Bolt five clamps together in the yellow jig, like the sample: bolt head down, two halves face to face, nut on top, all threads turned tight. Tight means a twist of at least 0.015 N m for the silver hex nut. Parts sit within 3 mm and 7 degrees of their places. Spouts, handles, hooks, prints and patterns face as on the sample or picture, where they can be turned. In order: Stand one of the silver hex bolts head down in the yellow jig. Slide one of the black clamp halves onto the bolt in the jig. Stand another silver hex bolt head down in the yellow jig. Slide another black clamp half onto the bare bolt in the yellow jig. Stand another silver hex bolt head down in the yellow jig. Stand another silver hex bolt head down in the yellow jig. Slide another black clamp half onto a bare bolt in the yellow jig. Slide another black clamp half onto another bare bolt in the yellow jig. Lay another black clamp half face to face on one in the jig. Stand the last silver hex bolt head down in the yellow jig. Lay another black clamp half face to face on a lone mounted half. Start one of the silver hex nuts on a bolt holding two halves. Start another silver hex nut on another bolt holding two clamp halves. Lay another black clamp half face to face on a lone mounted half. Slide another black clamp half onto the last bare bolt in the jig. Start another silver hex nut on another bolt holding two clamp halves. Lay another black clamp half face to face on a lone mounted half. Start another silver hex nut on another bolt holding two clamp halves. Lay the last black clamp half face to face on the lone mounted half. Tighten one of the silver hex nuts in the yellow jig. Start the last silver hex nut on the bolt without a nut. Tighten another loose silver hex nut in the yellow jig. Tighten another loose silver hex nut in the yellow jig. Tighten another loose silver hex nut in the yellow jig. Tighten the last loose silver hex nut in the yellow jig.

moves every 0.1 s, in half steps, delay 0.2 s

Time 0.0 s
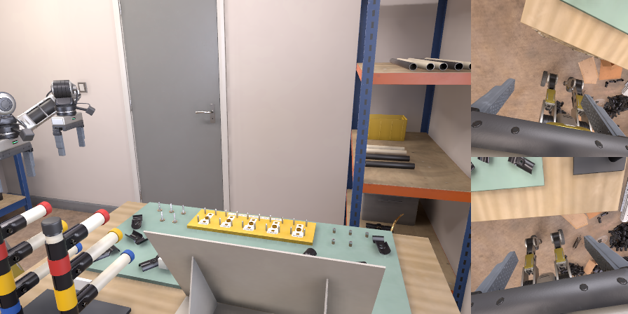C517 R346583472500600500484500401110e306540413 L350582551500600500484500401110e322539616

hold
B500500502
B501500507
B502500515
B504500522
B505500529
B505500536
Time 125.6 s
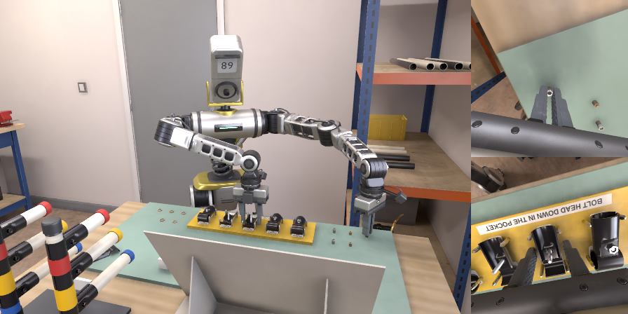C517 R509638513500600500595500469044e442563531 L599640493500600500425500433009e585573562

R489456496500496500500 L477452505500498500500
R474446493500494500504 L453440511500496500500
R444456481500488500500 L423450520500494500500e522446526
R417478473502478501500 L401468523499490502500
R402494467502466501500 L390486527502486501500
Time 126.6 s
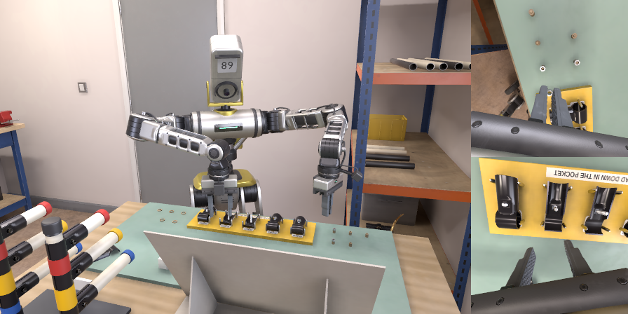C517 R481626503501600500600499506048e416558533 L566626501500600500436500423009e590559568

R400500466500404500500 L387500527500466500500
R400500466500400500500 L387500527500464500500e453480477
R400500466500398500500e449508527 L387500527499464502500e445478475
R400500466500398500500e457506524 L387500527499464502500
R400498466499400502500 L387500527500466500500
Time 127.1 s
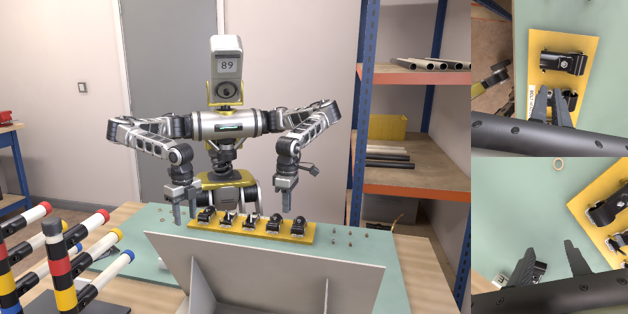C517 R454626494500600500563500578048e398562539 L535626509501600500461500408009e580554562

R400500466499404502500 L387500527502470501500
R400502466500414500500 L387500527502474501500
R400500466500424500500 L387500527499478502500
R399500468500434500500 L387500527499482502500e415494485
R402502467500444500500 L390500527500486500500e410496490
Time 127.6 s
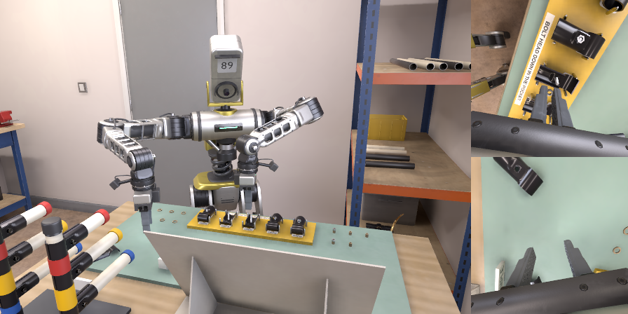C517 R426626485500600500479500598048e387565545 L504626516500600500489501401009e561551555

R408510468499458502500 L395500525500488500500e414502494
R418518471499468502500 L405504524499490502500e421508498
R444524481499480502500 L437510516
R475528491500490500500 L468518508
R495518497 L489514503
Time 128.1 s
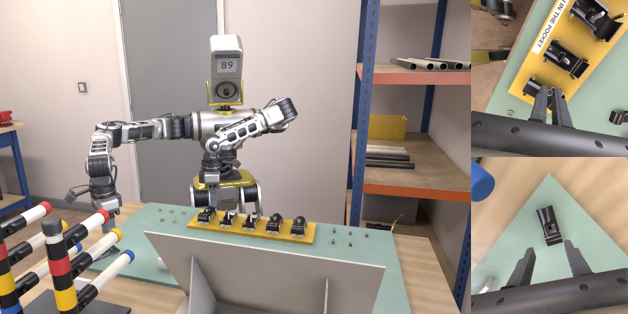C517 R400628477500600501437500578048e385568547 L475626523500600500503500400009e538551552

L497506501
hold
hold
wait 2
R501512498498498499500 L501504498
R499522497 L501508498
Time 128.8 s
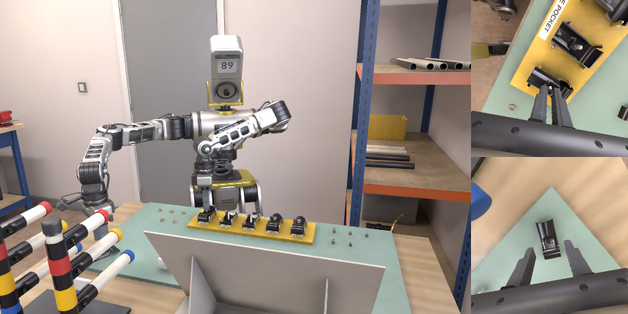C517 R397632475500600501434500575048e386570546 L470629525500600500503500400009e534553552

R499530497 L501510498
R499530497 L503508499
R501526498 L502506501
R500522500 L500504500
R500516500
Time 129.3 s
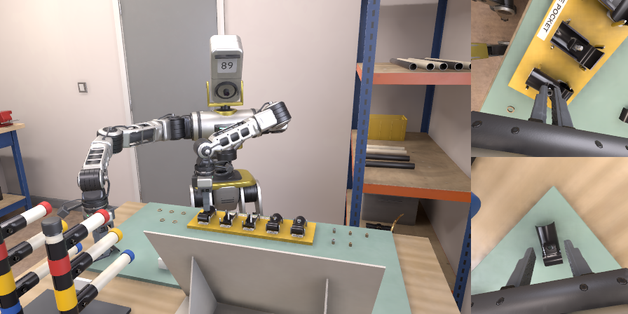C517 R397638475500600500433500575048e386572546 L471631524500600500503500400009e534554552

R500512500 L500504500
hold
hold
R500500500500500500460
R500500500500500500460
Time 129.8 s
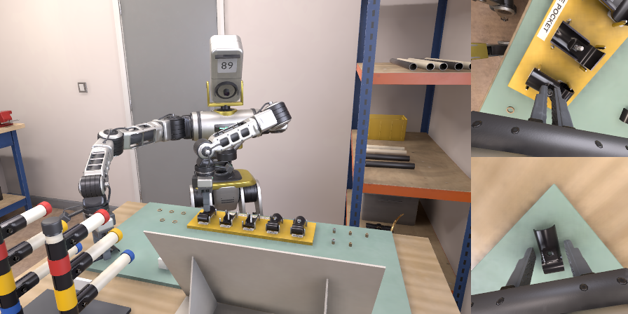C517 R397642475500600500433500575048e387574545 L471631524500600500503500400009e534554552

R500500500500500500460
R500500500500500500490
R500500500500500500490
R499500497500500500490
hold
R500500500
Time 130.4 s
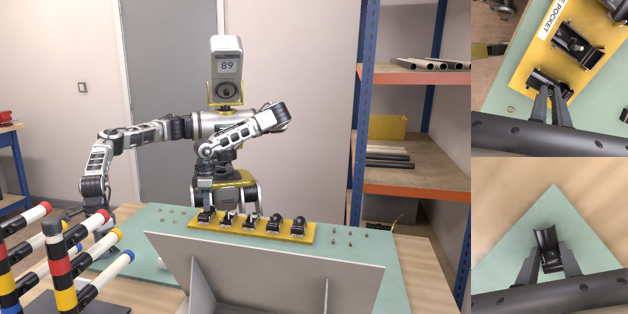C517 R397642475500600500433500575032e387574545 L471631524500600500503500400009e534554552

hold
hold
hold
L500504500501548498500
L500502500501598498500e505516496
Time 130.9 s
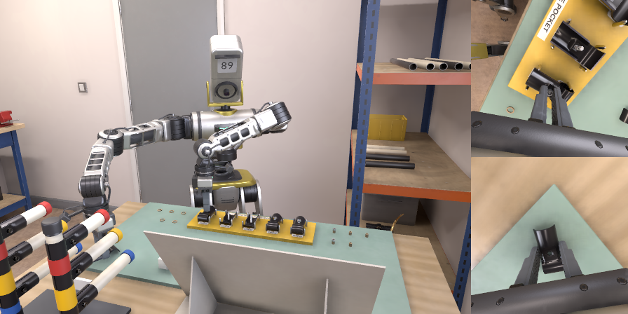C517 R397642475500600500433500574032e387574545 L471631524500600500503500400009e534554552

L500502500500618500500
L500502500500622500500e507518495
L500502500500620500500
L501502498500620500500e506514497
L500502500500620500500
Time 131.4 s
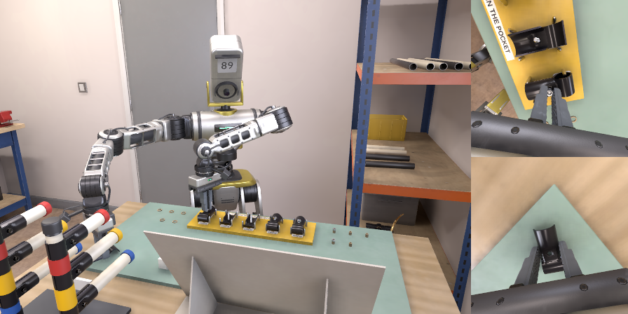C517 R397642475500600500433500575032e387574545 L471631524500600500423500437009e535558551

L500502500500620500500
L500502500500620500500e502514496
L500502500500620500500
L500502500500620500500
L500502500501620498500e503514499
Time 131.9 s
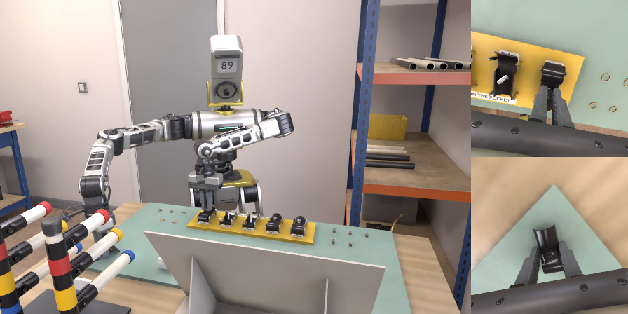C517 R397642475500600500433500575032e387574545 L471631524500600500409500542009e537562550

L500502500500618500500
L500502500500618500500e503508499
L500502500500620500500
L500502500500620500500e498506499
L501502498500620500500
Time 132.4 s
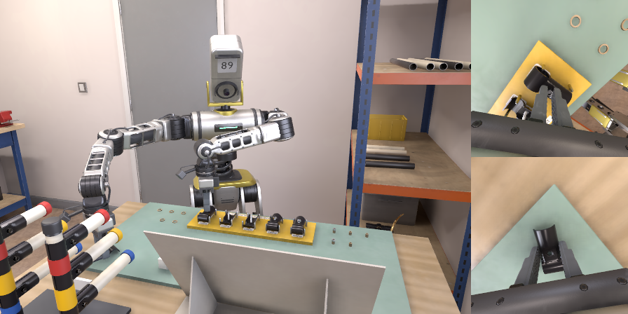C517 R397642475500600500433500574032e387574545 L471631524500600500498500600009e538565549

L500502500500620500500
L502502501500620500500e503508499
L500502500500620500500
L500502500500620500500
L500502500500618500500e500502500
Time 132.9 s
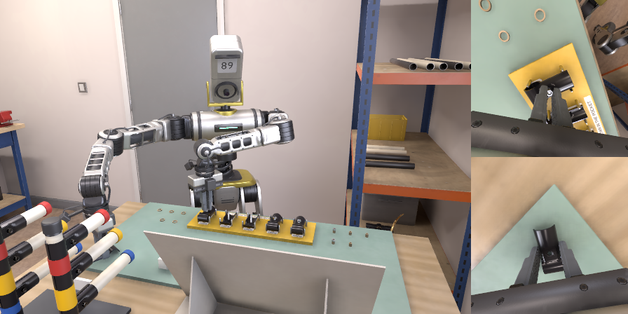C517 R397642475500600500433500574032e387574545 L471631524500600500590500544009e538568549

L501502498500618500500
L500502500500612500510
L500502500500570500508
L500502500499526502500
hold
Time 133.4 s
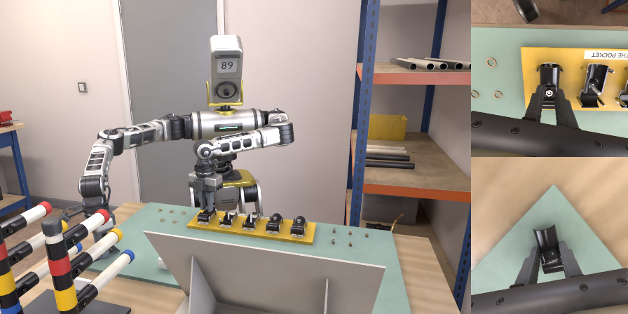C517 R397642475500600500433500575032e387574545 L471631524500600500583500445019e538569549

hold
hold
R500484500 L503486499
R504468502 L508474498500494500500
R518446505500504500500 L532476492500476500500e527478501
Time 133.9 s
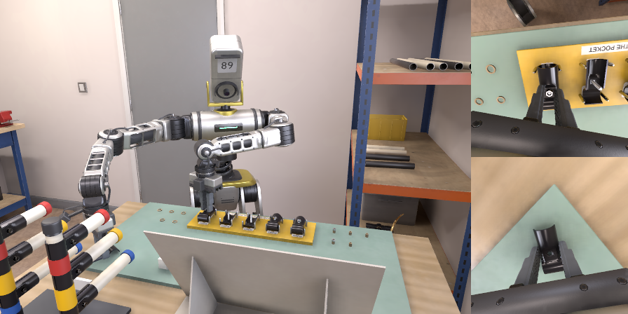C517 R397642475500600500433500574032e387574545 L471631524500600500580500441017e539570549

R534436512502508501500 L559486489501456498500
R559444521502516501500e496466507 L576492482500432500500
R577462526500524500500 L580498482500412500505
R587478529500534500500 L580500482500400500500
R590490531500544500500 L580500482500398500500e561488513
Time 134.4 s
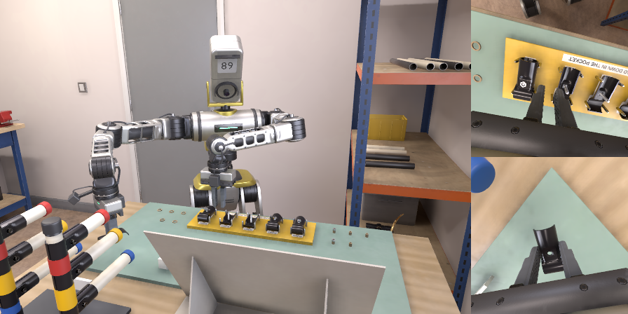C517 R406628478500600500440500580032e385568547 L484626521500600500597500478017e548566549

R592496532501554498500 L581500480500398500500
R590498531501562498500 L583500481500398500500
R591500529500570500500 L581500480500398500500
R591500529500580500500 L581500480501398498500e550492521
R590500531501590498500 L580500482503398499500e546492520
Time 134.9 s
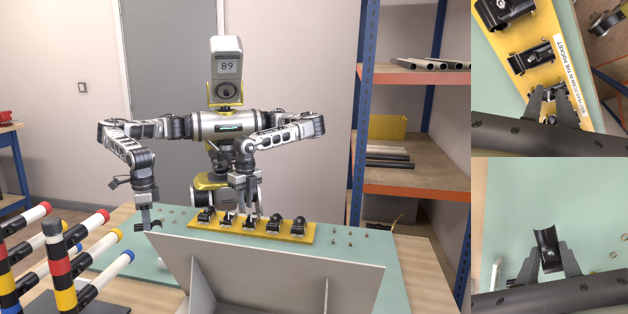C517 R431626486500600500484500599032e388565545 L506627516500600499574501567022e566564553

R590500531501596498500 L580500482500398500500e545494522
R590500531500600500500 L581502480500400500500e542498523
R590500531500602500500 L581500480500400500500e539496524
R590500531500598500500 L580500482500398500500e537494525
R590500531500592500500 L580500482500398500500e533498523
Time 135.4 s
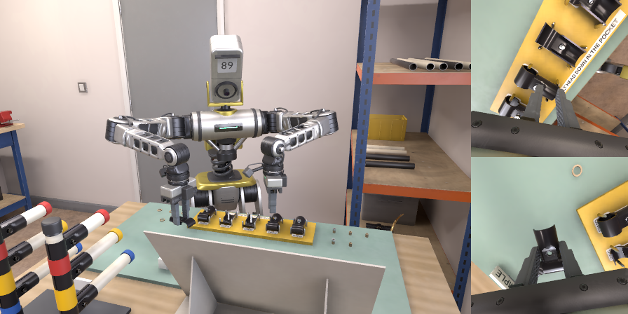C517 R456626495500600500565500576032e398562539 L528627511500600500488500599022e579563559

R590498531500582500500 L583500481500398500500e532498524
R591498529500574500500 L583500481500398500500e527496522
R591500529500566500500 L580498482500398500500
R590500531500556500500e572486489 L580500482500400500500
R590500531498546499500 L581502480501400498500
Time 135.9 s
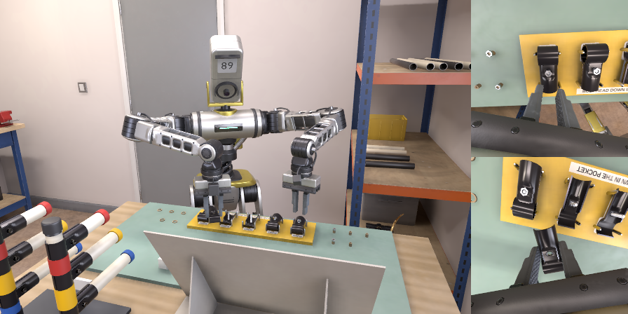C517 R481626503500600500600500508032e414558533 L551627506500600500412500547022e589562566

R588500530498538499500 L580506482501398498500
R585506528501528498500 L575518484500402500500
R575514525501518498500 L565532485500410500500e505512503
R548524517500510500500 L540536490500432500500e500508500
R517526507 L516532495498456499500
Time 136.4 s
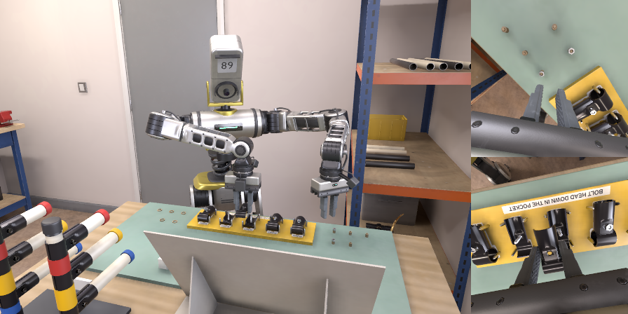C517 R505627511500600500596500473032e435557531 L572629501500600500410500457022e593564569

R502518501 L503520499498480499500
L500506500500494500500
hold
hold
hold
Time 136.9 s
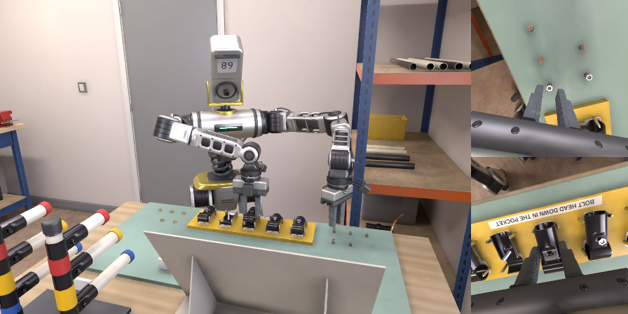C517 R509631513500600500595500470032e441559531 L576635500500600500426500433022e593566569

R501500498 L498504499
R501502498 L498508499500502500500
R500504500 L500512500
R500506500 L500512500
R500508500 L500512500
R500508500 L500510500
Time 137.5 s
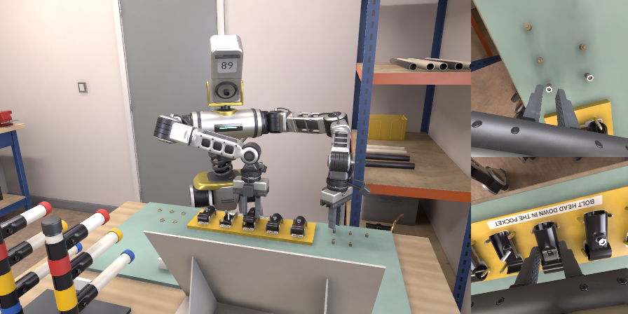C517 R509632513500600500595500470032e441560531 L576637500500600500425500433022e593567569

R500510500 L500510500
R500510500 L500508500
R500510500
hold
L500500500
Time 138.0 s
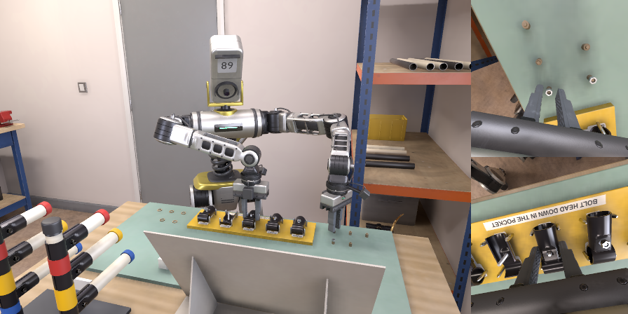C517 R509634512500600500595500470032e442561531 L576639500500600500425500433022e593568568

L500500500500500500478
hold
hold
hold
hold
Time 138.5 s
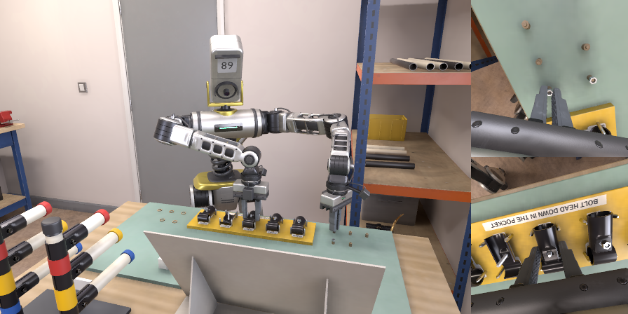C517 R509635512500600500595500470032e442561531 L576639500500600500425500433009e593568568

hold
R500502500500502500512
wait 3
R502496501 L500498500
R500484500 L500484500
R496470495500498500500 L495468502500498500500
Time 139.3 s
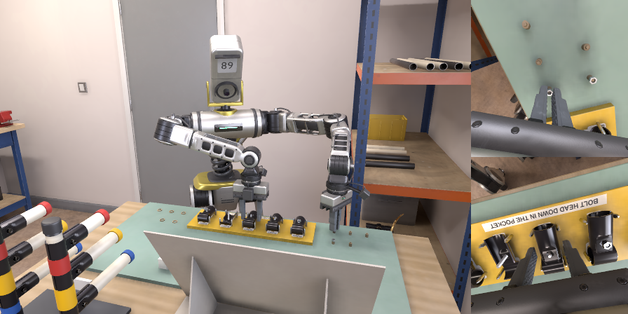C517 R509635513500600500595500469044e442561531 L576639500500600500425500433009e593568568

R481462481500496500500 L472450505500492500500
R464462462500494500504 L444442511500484500500
R443476442500488500500 L417454514500472500500e484466491
R429492430500482500500 L397472517500458500500e475470484
R424500422500476500500 L389488519500444500500e467476477
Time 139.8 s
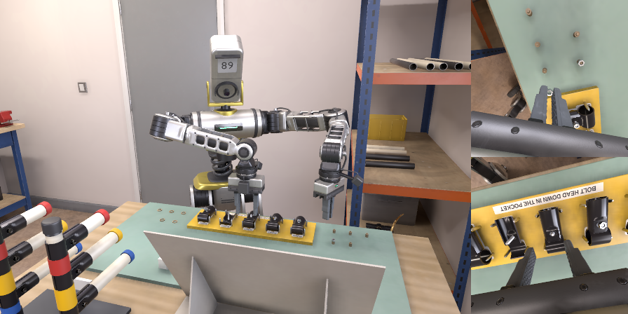C517 R503627507500600500596500473048e438558531 L567628502500600500432500427009e593564569

R424500422500470500500 L388496521502434501500
R424500422500466500500 L388500521502426501500
R424500422500464500500 L387500518500424500500
R424502422500468500500 L387500518499430502500e443480471
R426502423500472500500 L389500519499442502500
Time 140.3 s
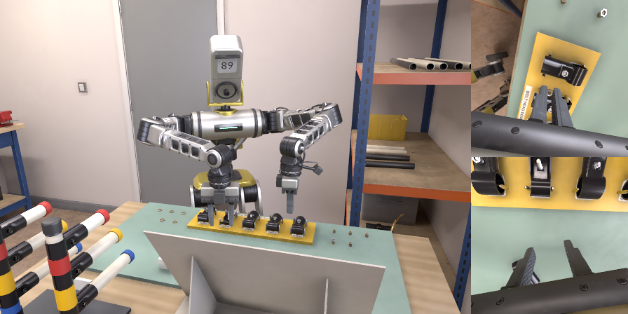C517 R483626486500600500600500499048e427561530 L537626507500600500483500401009e583558563

R430510428497478501500 L399502518500456500500
R442520439497484501500 L412506516500468500500
R465528463499490502500 L444514511499482502500
R488528484500494500500 L475518504499492502500
R497518496 L493512501
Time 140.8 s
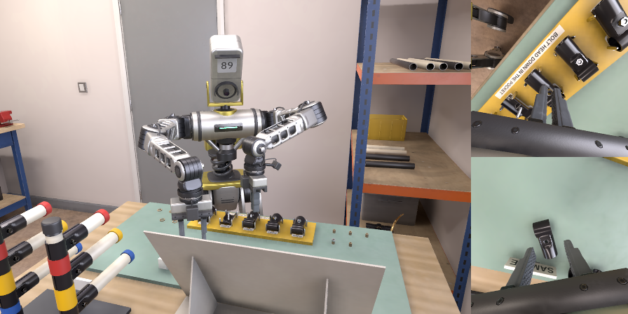C517 R464629467500600500598500519048e428567530 L510627512501600500526500403009e567554555

L498504499
R500500500
hold
hold
hold
hold
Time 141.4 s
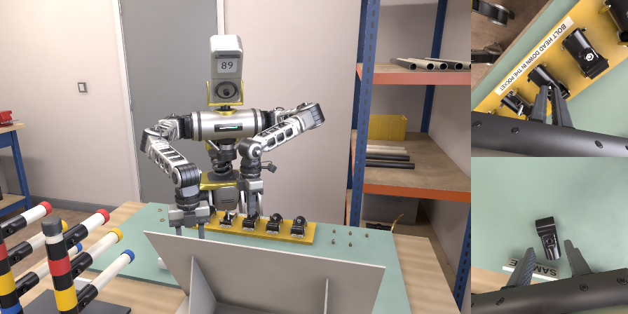C517 R464632466500600500598500521048e429570529 L509629512500600500528500404009e565556554

R503500499
hold
hold
hold
R500510500 L500504500
R500522500 L500508500
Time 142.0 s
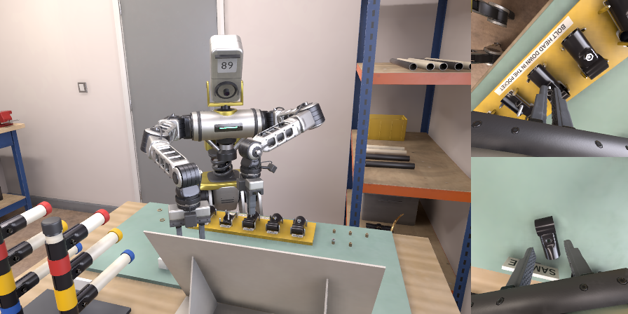C517 R464632466500600500598500521048e430570529 L509629512500600500528500404009e565556554

R498530499 L500510500
R498530499 L499508502
R500526500 L499506502
R500522500 L500504500
R500514500 L500504500
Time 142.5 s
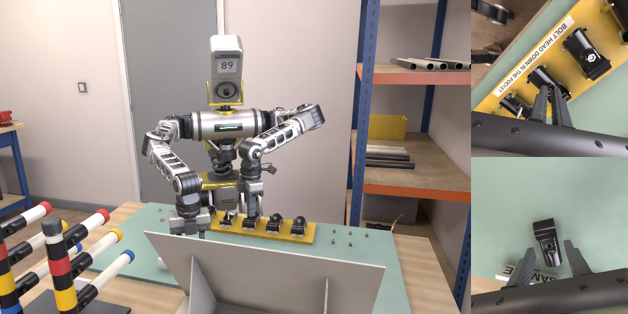C517 R464639466500600500598500521048e430573529 L509631512500600500528500404009e565557554

R500510500
R500506500
R501504498500502500500
R501500498500502500460
R500500500500500500460
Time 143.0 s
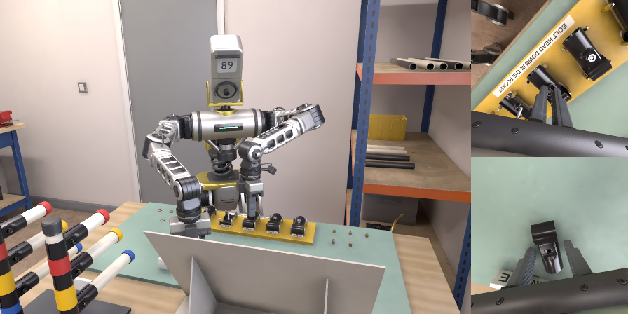C517 R464642466500600500598500521048e431575529 L509631512500600499528499404009e565557554

R498500499500500500460
R498500499500500500490
R500500500500500500490
R500500500500500500490
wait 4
L500504500500550500500
L500502500500600500500e503508499
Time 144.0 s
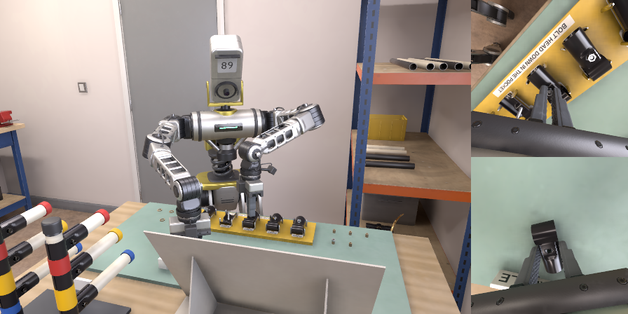C517 R464642466500600500598500520032e431575529 L509631512500600499528499404009e565557554

L500502500501618498500
L500502500501620498500
L502502501502620501500e505514498
L502502501502620501500
L500502500500620500500
